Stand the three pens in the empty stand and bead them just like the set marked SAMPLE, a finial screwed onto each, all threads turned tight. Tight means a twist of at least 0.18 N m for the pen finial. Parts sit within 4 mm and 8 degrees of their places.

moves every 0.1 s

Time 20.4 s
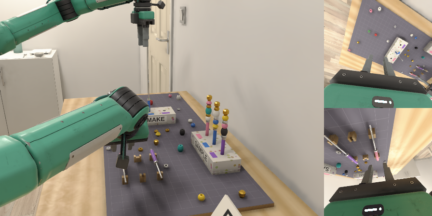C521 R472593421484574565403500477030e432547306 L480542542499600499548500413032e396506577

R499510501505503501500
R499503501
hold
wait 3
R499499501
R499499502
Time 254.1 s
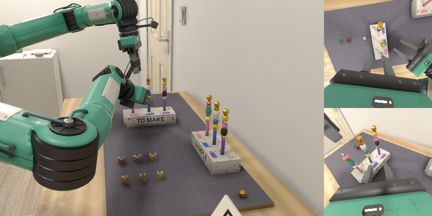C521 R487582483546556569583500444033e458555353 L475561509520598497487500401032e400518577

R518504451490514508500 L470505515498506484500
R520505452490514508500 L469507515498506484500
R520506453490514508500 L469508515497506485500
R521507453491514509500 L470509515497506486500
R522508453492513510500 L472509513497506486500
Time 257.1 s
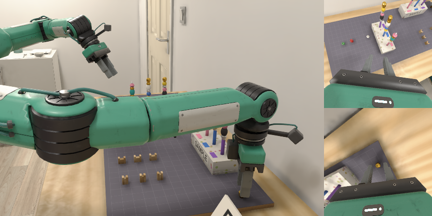C521 R546603390500600500490500401033e460545354 L452567521556581484472500404032e360531599

R499509500
R499506500
R499503499
hold
R498500499
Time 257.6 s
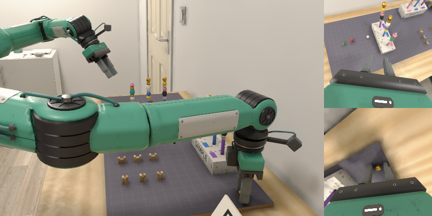C521 R546606390500600500490500400033e460547355 L452567520556581484472500404032e360531599

R498499500500500500467
hold
hold
R499499499
hold
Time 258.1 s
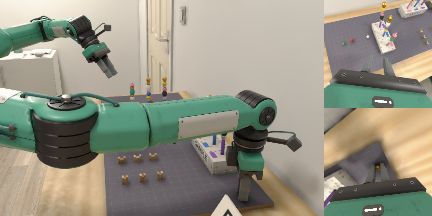C521 R546606390500600500490500400015e460547355 L452567521556581484472500404032e360531599

hold
hold
R498491500 L502505496499501497500
R494482502 L506511492498503494500
R482475509500502500500 L510517488497504490500e501507500
R470475517500504500500 L513520484495505487500e502512500
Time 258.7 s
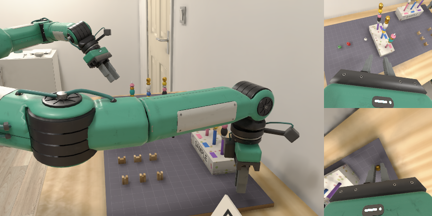C521 R543600392500600500489500401015e459544351 L455572518562576480468500405032e360533599

R462478522500506500500 L513523482494506485500e503517500
R458481527501507500500 L514524481494506484500
R460484532500507501500 L514523482494506485500
R463483536500507501500 L513522482494506486500
R466484540500506501500 L510519486495505489500
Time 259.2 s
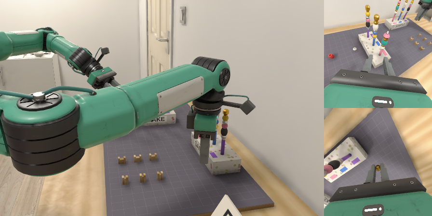C521 R523590407500600500477500403015e456541342 L463585508576554465458500409032e362544598

R468484541500506501500e505492514 L506513490496504492500
R470484542500507501500 L503506494
R472483544500507500500
R474484544501506500500
R474484545501506500500 L499499500
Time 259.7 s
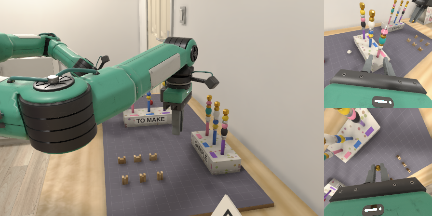C521 R508582430500600500466500406015e460537352 L465589505578548460455500411032e363549598

R475484544500506500500
R475484544500506500500
R476484545500507500500
R476484545500507500500
R476484544501506500500
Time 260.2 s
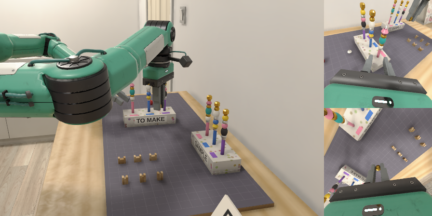C521 R496574455500600499454499411015e463533369 L465589505578548460455500411032e362549598

R475484544501506500500
R476484543500506500500
R476484544500507500500
R475484545501507500500
R475484544501506500500
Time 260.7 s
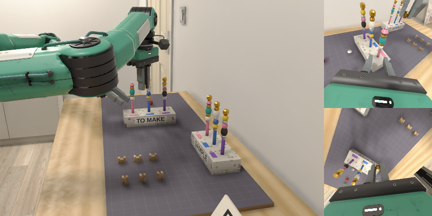C521 R484567477500600499444500417015e462528391 L465589505578548460455500411032e363549598

R476484543500506500500
R477485541500506500500
R481487533500505500500
R486491523501503500500
R493495510
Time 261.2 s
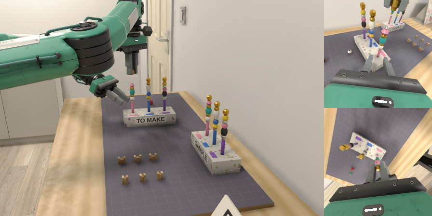C521 R473559500500600499436500423015e457523410 L465589506578548460455500411032e363549598

hold
hold
hold
L506501494
L514503489
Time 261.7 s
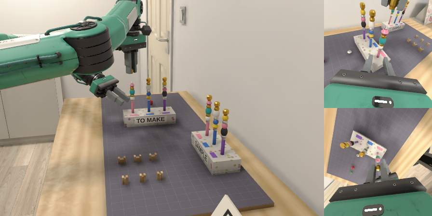C521 R472559500500600500436500423015e457523410 L466589505578548460455500411032e364549597

L517504488
L516504490
L510502493
L505500496
L502499498
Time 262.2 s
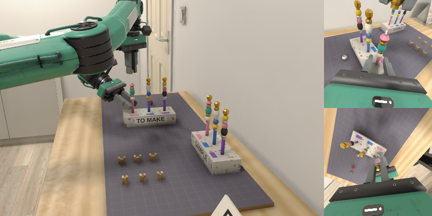C521 R472559500500600500436500423015e457523410 L473591501578548460455500411032e372552594

R499499499 L502500498
hold
hold
L499499499500500500468
hold
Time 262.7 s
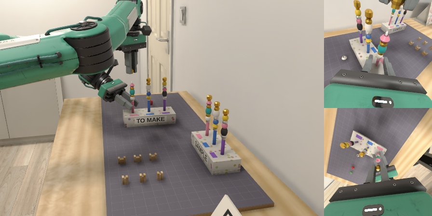C521 R472559500500600500436500423015e457523410 L474591500578548460455500411028e373552594

hold
hold
hold
hold
R499506500
R499512501499501499500
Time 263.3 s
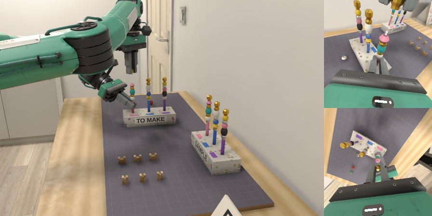C521 R472560500500600500436500423015e457523410 L474591500578548460455500411009e373552594

R499515500
R499514499500500500500
R500511498
R500507498
hold
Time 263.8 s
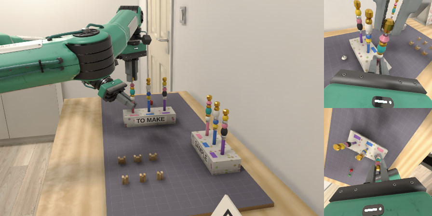C521 R473567501501600499436500424015e458526410 L474591500578548460455500411009e373552594

hold
hold
hold
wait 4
R499499498500522500500
R499499498500544500500
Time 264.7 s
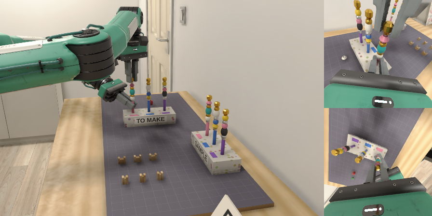C521 R472567501501600499427500432015e458527410 L474591500578548460455500411009e373552594

R499499499500552500500
R500499499500553500500
R500499499500553500500
R499498498500553499500
R499498498500554499500
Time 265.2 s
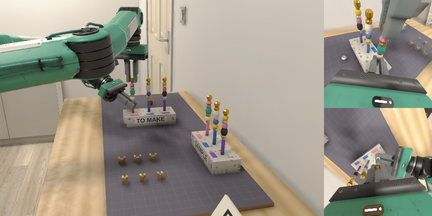C521 R472567501501600499405501532015e457526410 L474591500578548460455500411009e373552594

R499498499500553500500
R500498499501553500500
R499498499501553500500
R499498499500553500500
R499498499500554500500
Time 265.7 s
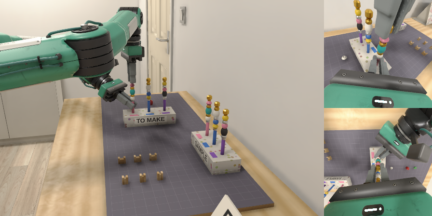C521 R472567501501600499474502597015e457524410 L474591500578548460455500411009e373552594

R499498499500554500500
R500498499501553500500e500502501
R500498499501553500500
R500498498500554500500
R499498499500553500500
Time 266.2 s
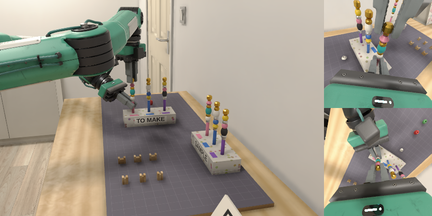C521 R473567501501600499566501575015e457524410 L474591500578548460455500411009e373552594

R499498499501553500500
R499498499501554500500
R500498498500549500500
R500498498500532500500
hold
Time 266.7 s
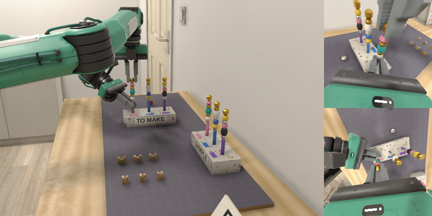C521 R473568501501600499600500507015e457523409 L474591500578548460455500411009e373552594

R499498499500502500500
hold
hold
R499498498500492500510
R499498498500481500508
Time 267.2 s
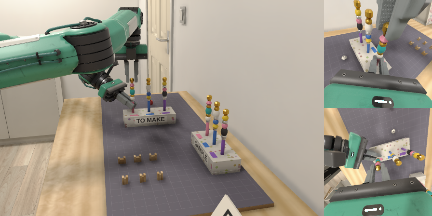C521 R472567500501600499599500515025e457522410 L474591500578548460455500411009e373552594

R500498499500466500500
R499499499500453500500
R499500499500447500500
R499500498500446500500
R499499498500446500500
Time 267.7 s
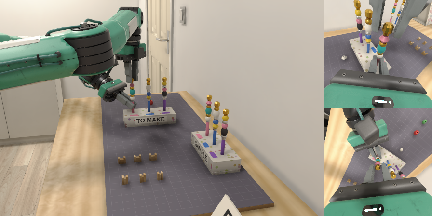C521 R473567500501600499550501586023e457523410 L473591500578548460455500411009e373552594

R499499499500446500500
R499499499501446500500
R499499499501446500500
R499499499500446500500
R499499499500446500500
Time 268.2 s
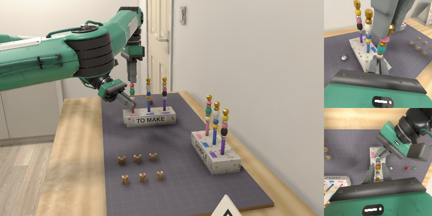C521 R472567501500600499454501589023e457525410 L473591500578548460455500411009e373552594

R499499499500446500500
R499499498500446500500
R499499498500445500500
R499499499501446500500
R499499499501445500500
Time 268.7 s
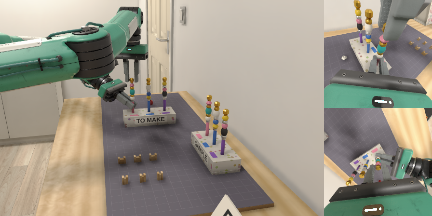C521 R472567501500600499400500508023e457525410 L474591500578548460455500411009e373552594

R499499499500445500500
R499499498500445500500
R499499499500446500500
R500499499500446500500
R499499499500446500500
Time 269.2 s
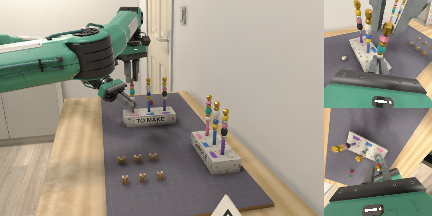C521 R473567501501600499441499420023e457526410 L474591500578548460455500411009e373552594

R499499498501445500500
R499499498501446500500
R500499499500446500500
R499499499500446500500
R499499499500446500500
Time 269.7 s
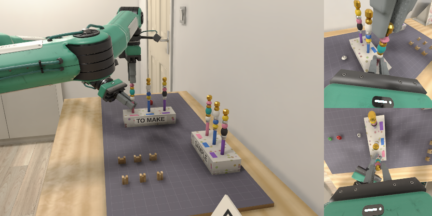C521 R472567501500600499537499407023e458527410 L474591500578548460455500411009e373552594

R499499498500445499500
R499499499500446499500
R499499499500450500477
R499499499500470500500
R499499499500493500500
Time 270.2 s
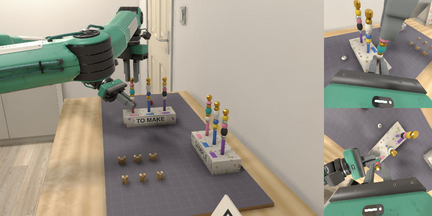C521 R473567501501600499591499459023e458527410 L474591500578548460455500411009e373552594

R499499499500522500500
R499499499500544500500
R499499498500554500500
R499499498500556500500e500505502
R499499498500556500500
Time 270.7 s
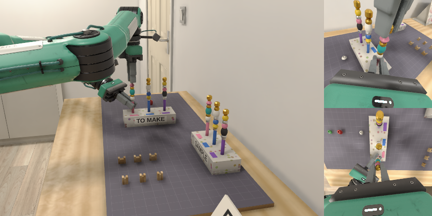C521 R472567501501600499530499405015e458527410 L474591500578548460455500411009e373552594

R499499499500556500500
R499499499500556500500
R499499499500556500500
R499499499501556500500
R499499499501555500500
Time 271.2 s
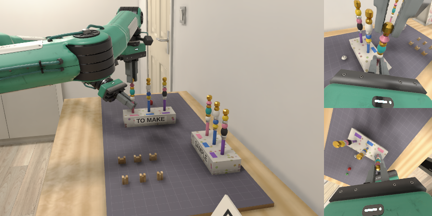C521 R472567501501600499433500425015e458527410 L474591500578548460455500411009e373552594

R499499499500556500500
R499499499500556500500
R499499499500555500500
R499499499501556500500
R499499499501556500500
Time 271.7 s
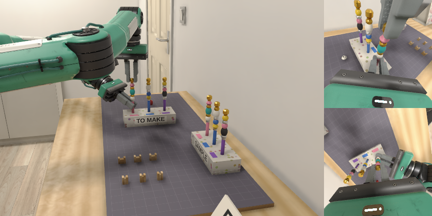C521 R472567501501600499402501520015e458526410 L474591500578548460455499411009e373552594

R499499499500556500500
R499499499500555500500
R499499499500555500500
R500499499500555500500
R500499499500556500500
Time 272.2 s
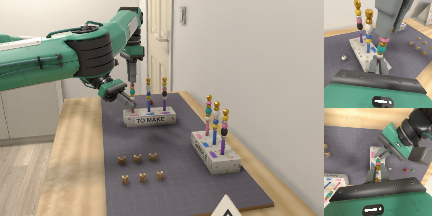C521 R472567501501600499467501594015e457525410 L474591500578548460455499411009e373552594

R499499499500556500500
R499499499501555500500
R499499499501556500500e500502500
R500499499500556500500
R500499499500556500500
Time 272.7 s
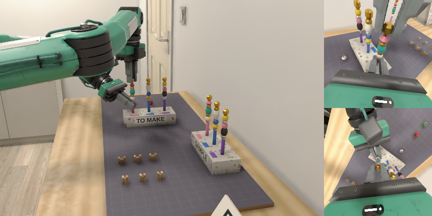C521 R472567501500600499564501577015e457524410 L474591500578548460455500411009e373552594

R499499499500556500500
R499499498500555500500
R499499499500551500500
R500499499500532500500
R499499499500512500500
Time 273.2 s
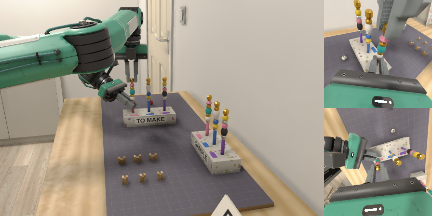C521 R473567501500600499600500507015e457522410 L474591500578548460455500411009e373552594

hold
hold
R500499498501492500510
R500499498501481500508
R499499499500466500500
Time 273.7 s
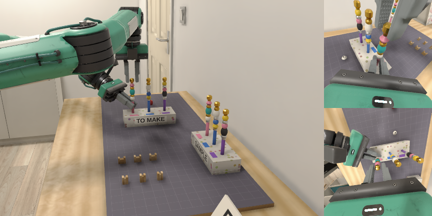C521 R473567500500600499597500526023e457523409 L474591500578548460455500411009e373552594

R498499499500453500500
R499499499500447500500
R500499498500446499500
R499499499500446499500
R499499499500445500500
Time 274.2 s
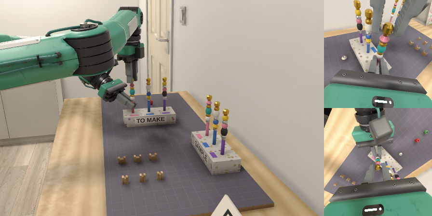C521 R473567501501600499533501594023e457524410 L474591500578548460455500411009e373552594

R499499499500445500500
R499499499500445500500
R499499499500445500500
R499499499500446500500
R499499498500446500500
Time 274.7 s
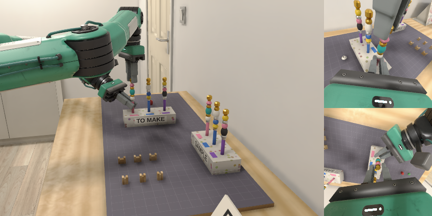C521 R473567501501600499437502578023e457525410 L474591500578548460455500411009e373552594

R499499498500446500500
R499499499501445500500
R499499499501445500500
R499499498500446500500
R499499498500446500500
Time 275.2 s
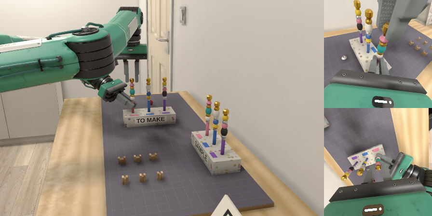C521 R473567500501600499401501487023e458526410 L474591500578548460455500411009e373552594

R499499499500446500500
R499499499500446500500
R499499499500445500500
R499499499500445500500
R499499499500446500500
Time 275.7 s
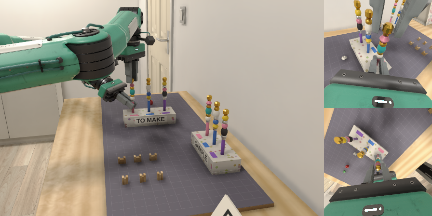C521 R472567501501600499458499409023e458526410 L474591500578548460455500411009e373552594

R499499499500446500500
R500499498500446500500
R500499498500446500500
R499499499500446500500
R499499499500446500500
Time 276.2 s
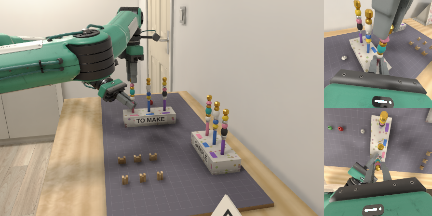C521 R472567501501600499554499416023e458527410 L474591500578548460455500411009e373552594

R499499499500446500500
R499499499500449500477
R499499499501468500500
R499499498501494500500
R499499498500523500500
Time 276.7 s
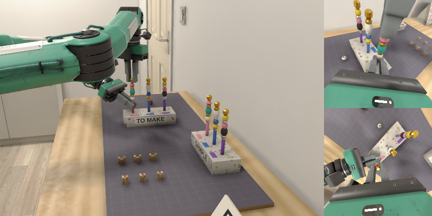C521 R473567501501600499590499457015e458527410 L474591500578548460455500411009e373552594

R499499499500544500500
R499499499500554500500
R499499499500555500500e500505503
R499499499500556500500
R499500499500556500500
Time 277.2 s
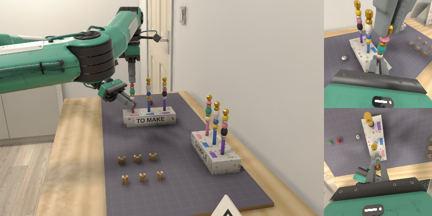C521 R473567501501600499509499400015e458528410 L474591500578548460455500411009e373551594

R499500499500556500500
R499499499501556500500
R499499499501555500500
R499499499500556500500
R499499499500556500500
